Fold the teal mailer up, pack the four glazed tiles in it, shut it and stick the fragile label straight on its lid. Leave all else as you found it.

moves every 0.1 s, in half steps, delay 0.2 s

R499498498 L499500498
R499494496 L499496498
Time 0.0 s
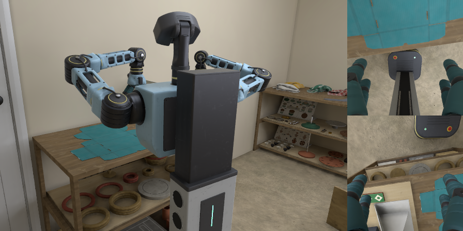C516 R537578591500600500416500446112t519434631i519566631m481566631r481434631e605546566 L458575561500600500584500554112t519566631i519434631m481434631r481566631e410531502

R501486496e500486500 L499486498e500486500
R501470496e500470500 L501470496e500472500
R500454498e500454500 L501454496e500456500
R499442498e498444501 L499442496e502448500
R499436498e498442501 L499436498e502444500
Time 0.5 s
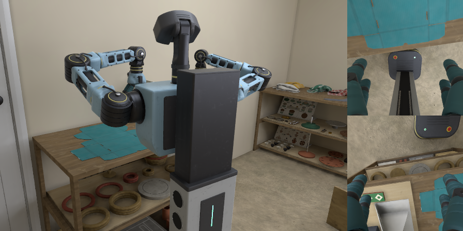C516 R537575591500600500416500446112t519434631i519566631m481566631r481434631e605544566 L458573561500600500584500554112t519566631i519434631m481434631r481566631e410529502

R499436496e498442501 L499436498e502444500
R499442496e498444501 L501442496e501446502
R499446498e500444500 L501446496e500448502
R499444498e500444500 L501446496e500446502
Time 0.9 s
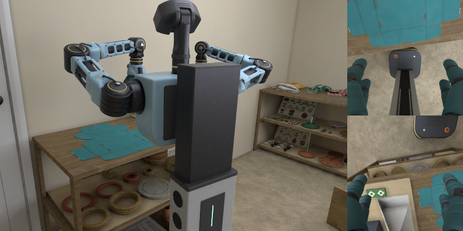C516 R537565591500600500416500446112t519434631i519566631m481566631r481434631e605534566 L458562561500600500584500554112t519566631i519434631m481434631r481566631e411520502

R500442498e500442500 L499442498e500444500
R501442496e500442500 L499442498e500444500
R501444496e500444500 L499444498e500446500
R499446496e500446502 L499448496e500448500
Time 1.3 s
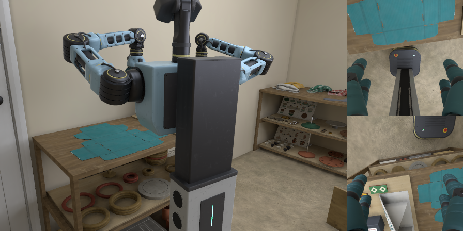C516 R537555591500600500416500446112t519434631i519566631m481566631r481434631e605525566 L459553561500600500584500554112t519566631i519434631m481434631r481566631e411510502

R499446498e498446501 L499448496e500448500
R499452498e500448500 L499452496e500450502
R499464498e500456500 L499464498e500458502
R499480496 L500480498
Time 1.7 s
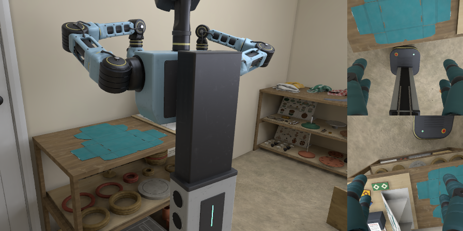C516 R537546591500600500416500446112t519434631i519566631m481566631r481434631e605515566 L458543561500600500584500554112t519566631i519434631m481434631r481566631e411501502

hold
hold
hold
L499498496
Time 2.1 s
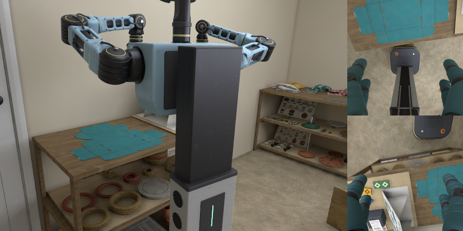C516 R537542591500600500416500446112t519434631i519566631m481566631r481434631e605510566 L459539561500600500584500554112t519566631i519434631m481434631r481566631e410495502

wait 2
L503500497501500496500
L515502499501498486500
L534504502501494471500
L556504505501490451500
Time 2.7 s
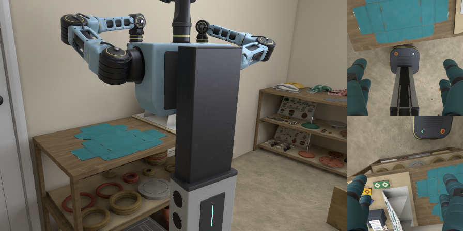C516 R537542591500600500416500446112t519434631i519566631m481566631r481434631e605510566 L459539561501600500584499554112t519566631i519434631m481434631r481566631e410495502

L576498508500484432500
L589484513496476413500e468564495
L596460521492468393500e465576490
L592432528488460378500e463590483
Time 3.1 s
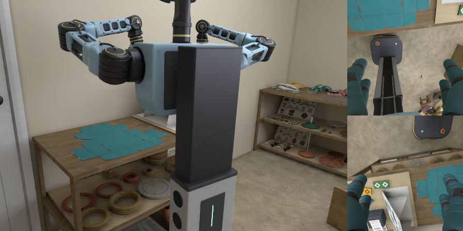C516 R537542591500600500416500446112t519434631i519566631m481566631r481434631e605510566 L470539562530595501577475559112t519566631i519434631m481434631r481566631e408501503

L585410530478454365500e466604480
L578396529468456359500e476610482
L565398528457458358500e487612485
L545414537446456364500e497612485
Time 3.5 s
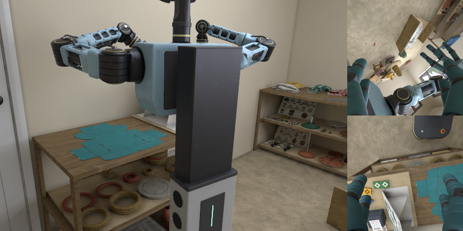C516 R537542591500600500416500446112t519434631i519566631m481566631r481434631e605510566 L488527567584553508529442576112t519566631i519434631m481434631r481566631e402514501

L520446554431452373500e506610485
L495494573412444385500e513612480
L477556587392440401500e518612476
L475606587378440424500
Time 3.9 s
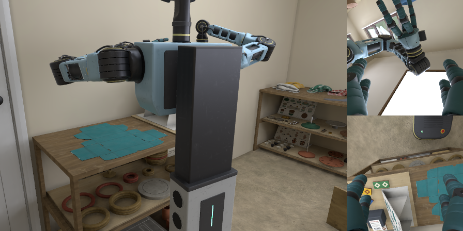C516 R537542591500600500416500446112t519434631i519566631m481566631r481434631e605510566 L496512574597491523475465590112t519566631i519434631m481434631r481566631e401532498

L481624574380444451500e528582486
L483604556393446475500e531554501
L477576538409450495500e530532513
L468554521419454505500e528518521
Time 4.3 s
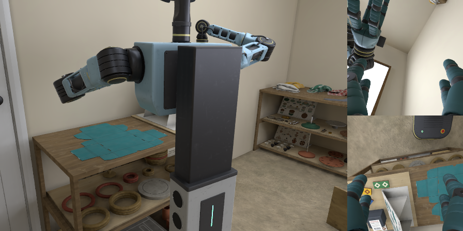C516 R537542591500600500416500446112t519434631i519566631m481566631r481434631e605510566 L491527592568483571444550566112t519566631i519434631m481434631r481566631e404548495

L456550502425456511500e526510522
L444560485427458514500e524512518
L417588470426458519500e519520507
L381636455417458528500e514536485
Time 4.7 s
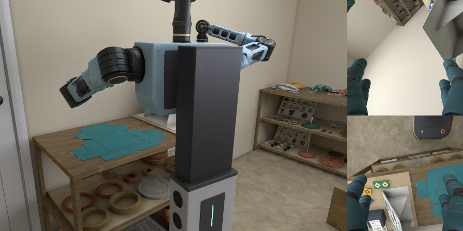C516 R537542591500600500416500446112t519434631i519566631m481566631r481434631e605510566 L485539596546523586430569519112t519566631i519434631m481434631r481566631e409553497

L341694432409462536500e506554456
L319736398400470540500e502564433
L321746363396482539500e500564420
L345722340398492531500e502556420
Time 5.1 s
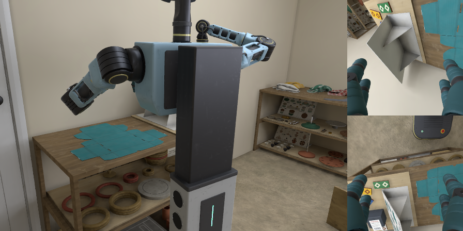C516 R537542591500600500416500446112t519434631i519566631m481566631r481434631e605510566 L463565588519568571421554470112t519566631i519434631m481434631r481566631e411559495

L379680336409500522500e504544429
L413636348423502515500e504532441
L439596375440504509500e504522456
R500498498 L462560409458502504500e504514472
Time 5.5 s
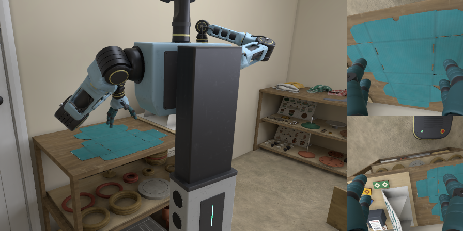C516 R537542591500600500416500446112t519434631i519566631m481566631r481434631e605510566 L437602561503597524417516447112t519566631i519434631m481434631r481566631e410569480

L478532445475502502500
hold
hold
hold
